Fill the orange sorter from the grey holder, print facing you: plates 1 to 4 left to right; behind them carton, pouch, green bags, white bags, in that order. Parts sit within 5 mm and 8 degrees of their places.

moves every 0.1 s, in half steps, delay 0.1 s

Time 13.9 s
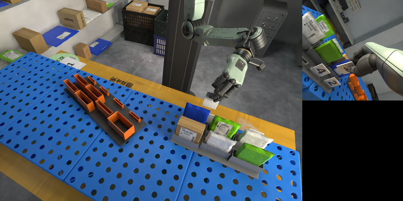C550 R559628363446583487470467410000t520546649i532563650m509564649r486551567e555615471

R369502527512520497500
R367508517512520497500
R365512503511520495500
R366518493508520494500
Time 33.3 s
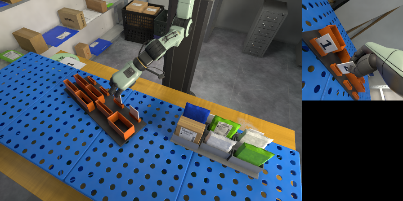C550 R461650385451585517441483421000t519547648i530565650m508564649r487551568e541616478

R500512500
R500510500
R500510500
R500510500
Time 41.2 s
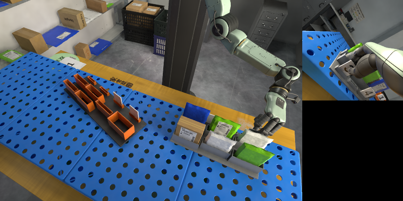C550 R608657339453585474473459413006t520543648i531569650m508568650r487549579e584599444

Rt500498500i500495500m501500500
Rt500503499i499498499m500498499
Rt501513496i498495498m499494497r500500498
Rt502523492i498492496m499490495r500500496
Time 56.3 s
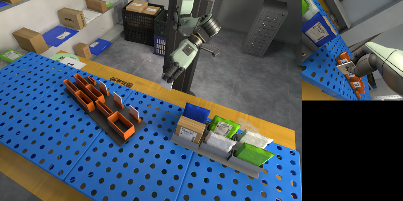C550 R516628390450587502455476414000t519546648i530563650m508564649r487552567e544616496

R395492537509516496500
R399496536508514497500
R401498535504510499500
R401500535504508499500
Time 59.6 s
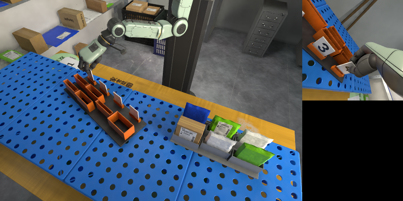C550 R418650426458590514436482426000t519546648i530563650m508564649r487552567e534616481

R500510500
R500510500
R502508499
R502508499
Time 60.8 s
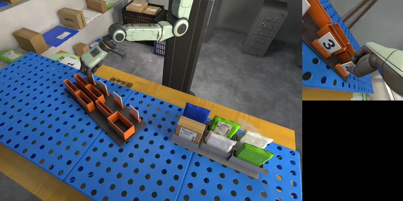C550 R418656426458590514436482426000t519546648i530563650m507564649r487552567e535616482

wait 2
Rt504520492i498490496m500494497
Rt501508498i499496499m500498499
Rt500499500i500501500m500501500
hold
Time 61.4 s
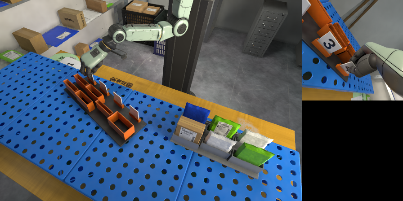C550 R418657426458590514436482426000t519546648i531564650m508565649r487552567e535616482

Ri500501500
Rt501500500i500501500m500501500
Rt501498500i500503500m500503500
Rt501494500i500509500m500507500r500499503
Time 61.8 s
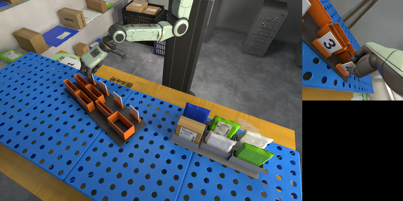C550 R418657426458590514436482426003t519544649i531566650m507567649r487552567e535616482

Rt500494500i500507500r500498506
Rt500497500r500499506
Rm501501501r500499507
Rr500499506
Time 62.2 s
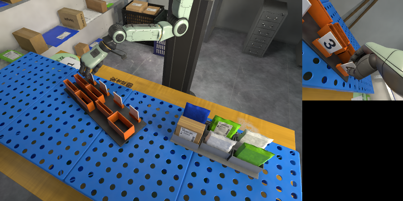C550 R418657426458590514436482426015t519539649i531573650m507573649r487551573e535616482

Rr500498505
R500494500r500499503
R500488500r500499502
R500472500
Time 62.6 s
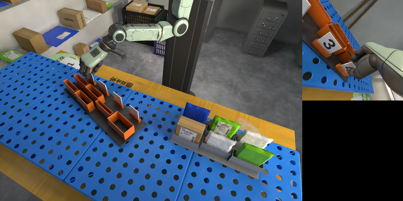C550 R418656426458590514436482426015t520539649i531573650m508573650r487549579e535616482

R502454499
R510440493499500498500
R521434484497500495500m500501500
R544436468495498489500
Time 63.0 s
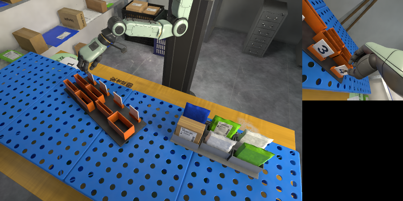C550 R420645425459590513436482426015t520539649i531573650m508573650r487548580e535616481

R568446450492496484500t500499500i500501500
R586458438490494478500t500496500i500504500m500504500
R594468432489494476500t500499500i500501500m500501500
R598474430489494476500t500496500i500504500m500504500
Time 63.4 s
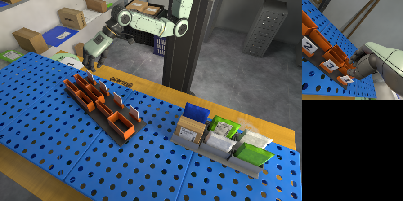C550 R438634411472596505436485425020t519537649i531576650m508576650r487548580e535615480

R599480429489492473500t500499500i500501500m500501500
R598482427489492473500t500495500i500504500m500504500
R598484427489492473500t500499500i500501500m500501500
R600484426489492473500t500496500i500504500m500504500
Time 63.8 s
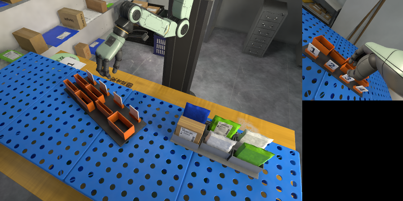C550 R457630397487599497438489423025t519534649i531578650m508578650r487548580e536615478

R600486426489492473500t500499500i500501500m500501500
R598486427489490473500t500496500i500504500m500504500
R599486429491490472500t500499500i500501500m500501500
R601488428491490472500t500496500i500504500m500504500
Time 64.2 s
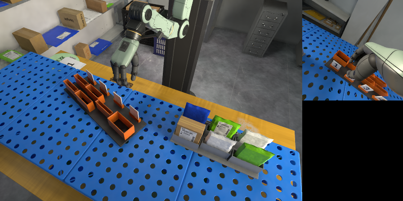C550 R479627380506599489441495419031t519531649i531581650m509581650r487548580e535615474

R600490426491490472500t500499500i500501500m500501500
R601492428492490474500t500496500i500504500m500504500
R600492426492490474500t500493500i500506500m500506500
R600494426491488472500t500490500i500509500m500509500
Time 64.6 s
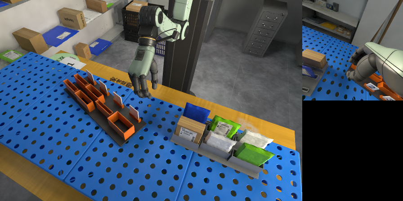C550 R502624364525596485447500415037t519529649i531584650m509585650r487548580e535614467

R601496428491488472500t500490500i500509500m500509500
R598502430492490474500
R594508432492490474500
R583520440494490477500
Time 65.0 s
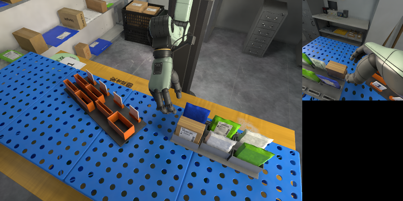C550 R523624348544588483455505411057t519518649i531594650m509594650r487548580e535612460

R569532452495492482500
R545538470494496487500
R523538484496498493500
R508528494498500497500
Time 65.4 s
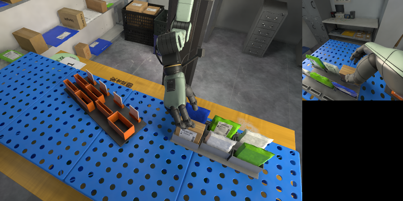C550 R537630339554582483460507408058t519517649i531594650m509595650r487548580e536611456

R502516499
R500508500
hold
hold
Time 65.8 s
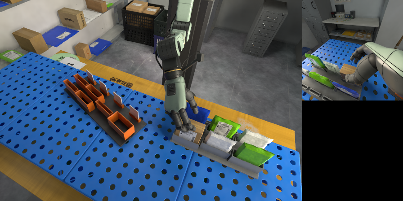C550 R537633338555581482460507408058t519517649i531594650m509595650r487548580e537611457

hold
R499504503
R499512503
R499526503
R498538501t500503500i500498500m500498500
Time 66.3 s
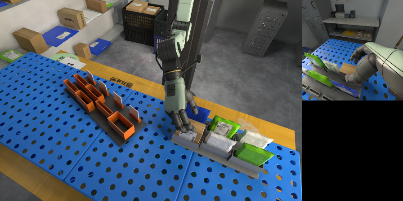C550 R537635339555582482460507408058t519517649i531594650m509595650r487548580e537612458

R498542501t501505500
R500538500t501511499i500495499m499495499r500500497
R501526502t500502500i500497500m500497500r500501500
R501514502t500503500i500495500m500495500r500500501
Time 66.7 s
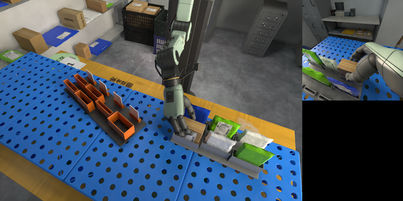C550 R537643339555581482461507408048t520525648i531591650m508591650r487548578e537612460

Rt499502500i500496500m500495500r500500502
Rt500503500i500495500m500495500
Rt500499500i500501500m500501500
Rt501508499i500496500m500496499r500500498
Rt501518496i499491498m499491497r500500496
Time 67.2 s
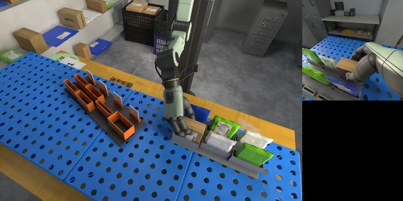C550 R537644339555581482460507408045t520524648i531588650m508589650r487548580e538612460

Rt502525494i499487497m499487496
Rr500500496
Rt502524494i499487497m500487496r500500497
Rr500500497
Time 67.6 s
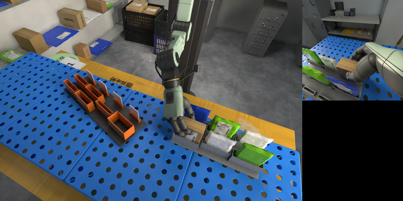C550 R537645339555581482460507408041t520527648i531587650m508587650r487549575e538612460

R500494500r500500497
R500486500r500501497
R499470498
R499454498r500501497
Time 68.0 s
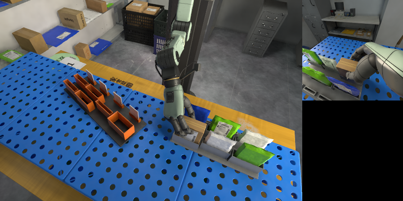C550 R537643339555582482460507408041t520527648i531586650m508587650r487549571e538612460

R499444498
R499440498
R494436499500506500500r500501498
R486438500500516500500
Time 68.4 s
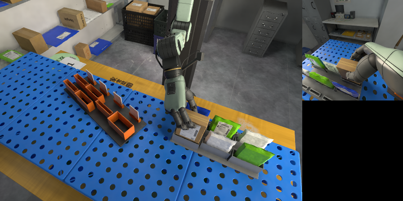C550 R537630339555582482460507409041t520527648i531586650m508586649r487550569e537612457

R467454505500534500500
R450474507500554500500
R441494508500568500500
R437506506498574501500
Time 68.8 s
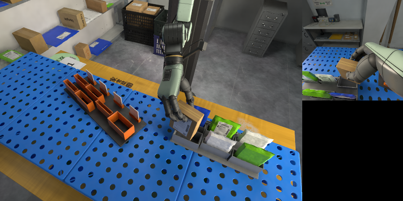C550 R528622339546582465433507426041t520527648i531586650m508586649r487551568e538612459

R438520505499574503500
R441530506499574503500
R446542505499570503500
R450554504501562502500
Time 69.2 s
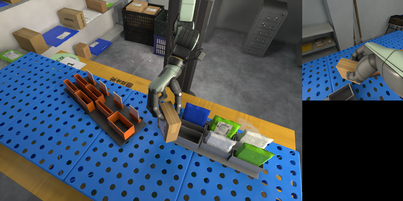C550 R513627340520581445404506473041t520527648i531586650m508586649r487551568e541613462

R463558503501548502500
R478556503501530502500
R489546502501516502500
R497534502
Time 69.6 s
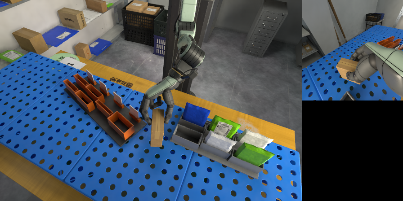C550 R506639340503582442400505503041t520527648i531586650m508586649r487551568e543613459

R500520500
R500512500
hold
hold
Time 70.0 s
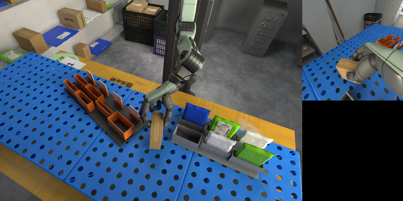C550 R505643340501582442400505505041t520527648i531586650m508586649r487551568e543613460

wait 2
R499502503499500498500
R499506503498500497500
R499508503496500498500
R499508503
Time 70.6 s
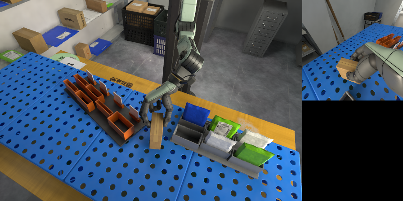C550 R505644341502581442400506505041t520527648i531586650m508586649r487551568e543613460

R499508503497500499500
R500508500
R500510500
R500510500
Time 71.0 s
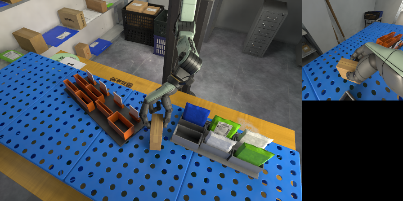C550 R505646341503580440400507504041t520527648i531586650m508586649r487551568e543613462

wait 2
Rt502517496i499491498m499492498r500501500
Rt500505499i500497499m500497499r500501500
Rt500499500i500501500m500501500r500499500
Rr500499500
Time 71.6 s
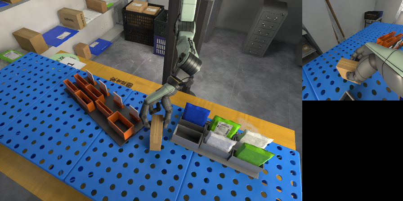C550 R505647341503580440400507504043t520525648i531587650m509587649r487551568e543613462

Ri500501500m500501500
Rt500499500i500501500m500501500
Rt500497500i500503500m500503500
Rt499493500i500506500m500506500r500499504
R500500500t499494500r500499506
Rt500497500i499503500m500503500r500497508
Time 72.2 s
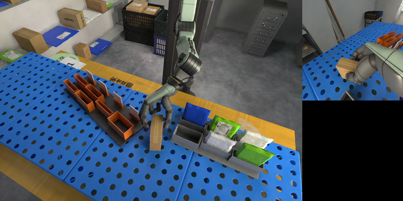C550 R505647341503580440400507504053t520520648i531592650m509593650r487550570e543613462

Rt500499500r500499507
Rr500499506
R500498500
R500494500r500500502
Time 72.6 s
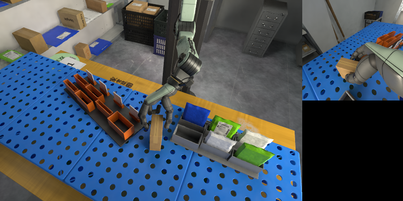C550 R505647341503580440400507504057t519518648i530594650m509594650r487548578e543613462

R500486500
R500468500
R500450500502496499500
R499438498506486501500
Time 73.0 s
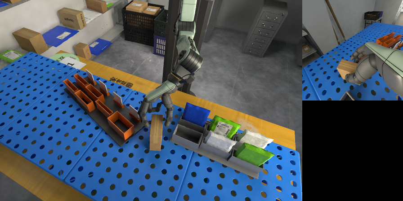C550 R505642341503580440400507504057t519518648i530594650m509594650r487548579e543613462

R496436498510476501500
R495448496516462502500
R496462493519450504500
R496474493522444507500
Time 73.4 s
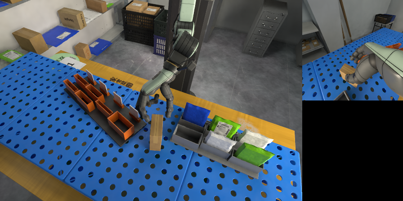C550 R505630341515585450402506482057t519518648i530594650m509594650r487548579e541612458

R496480493521442510500
R498484494521440510500
R500488493519438514500
R500490493519434518500
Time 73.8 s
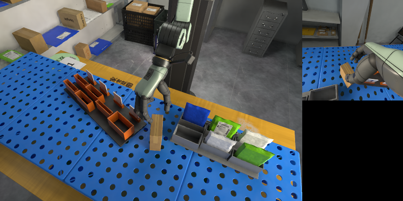C550 R505626340526593474419506442057t519518648i530594650m509594650r487548579e536610452

R501492494517432522500
R501492494514432524500
R505494497511430524500
R506494498508428526500
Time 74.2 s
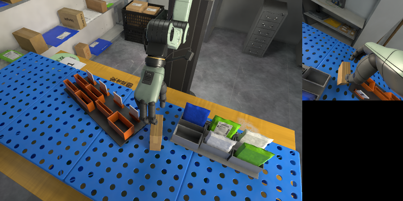C550 R505625340516599498457505410057t519518648i530594650m509594650r487548579e531606444

R504496499504428528500
R504498499500428529500
R506500501494426528500
R505500504492426527500
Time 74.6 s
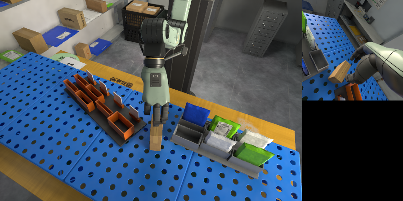C550 R505624340494600503510504401057t519518648i530594650m509594650r487548579e528603440

R505502504488428525500
R503504505486430522500
R500506507483432521500
R500506507479432519500
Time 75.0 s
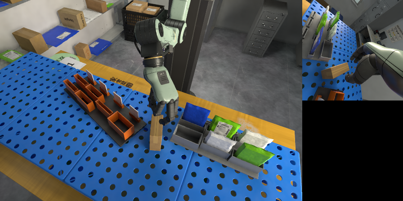C550 R506624340477596485561502420057t519518648i530594650m509594650r487548579e527604441

R500510507478432514500
R497514507477432513500
R494522506477434508500
R493532504477438506500
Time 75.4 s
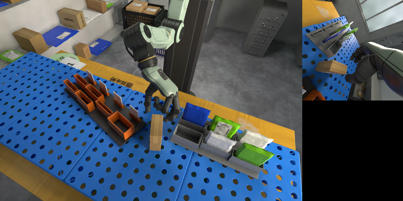C550 R506628340483587454594500467057t519518648i530594650m509594650r487548579e523604444

R494538502482452502500
R497540502488472501500
R500532500496486501500
R501520502
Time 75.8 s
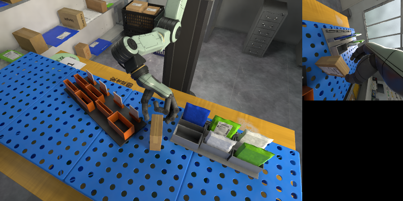C550 R505635340495582443600500491057t519518648i530594650m509594650r487548579e520603444

R500508500
hold
hold
hold
R500504500
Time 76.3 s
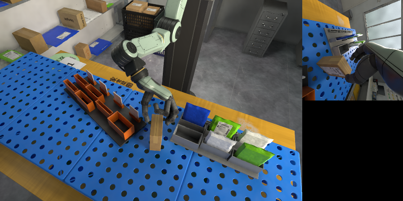C550 R505636340496582443600500492057t519518648i530594650m509594650r487548579e520603444

R500510500
R500524500498502501500
R498536501t500502500i500499500m500498500
R498540501t500503500m499499500
